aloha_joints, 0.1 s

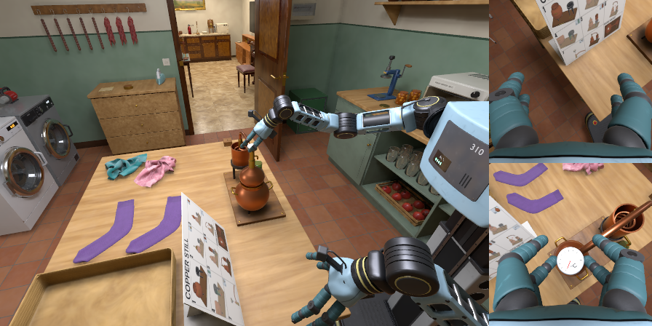R joints 61 27 -34 72 26 -85 125, 701 -305 377, 57 -18 -80, -31 -95 -1, 62, tips 18 -40 131, 19 39 131, -19 27 131, -19 -28 131. L joints 22 33 -1 113 -136 93 -92, 551 280 343, 56 -22 -80, -35 -94 1, 112, tips 19 74 127, 19 -73 127, -19 -73 127, -19 73 127. Torso joints 814. Base. Camera 671 550 867, 5 -82 -57, -100 -5 -2
[0.389, 0.579, -0.024, 1.978, -2.368, 1.624, -1.599, 1.00, 0.019, 0.074, 0.127, 0.019, -0.073, 0.127, -0.019, -0.073, 0.127, -0.019, 0.073, 0.127, 1.063, 0.478, -0.595, 1.250, 0.458, -1.489, 2.187, 0.56, 0.018, -0.040, 0.131, 0.019, 0.039, 0.131, -0.019, 0.027, 0.131, -0.019, -0.028, 0.131, 0.814, 0.000, 0.000, 0.000]

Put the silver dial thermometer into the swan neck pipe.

[0.389, 0.579, -0.024, 1.979, -2.368, 1.624, -1.599, 1.00, 0.019, 0.074, 0.127, 0.019, -0.073, 0.127, -0.019, -0.073, 0.127, -0.019, 0.073, 0.127, 1.063, 0.479, -0.595, 1.250, 0.458, -1.489, 2.187, 0.56, 0.018, -0.039, 0.130, 0.019, 0.039, 0.131, -0.019, 0.038, 0.131, -0.019, -0.039, 0.131, 0.814, 0.000, 0.000, 0.000]
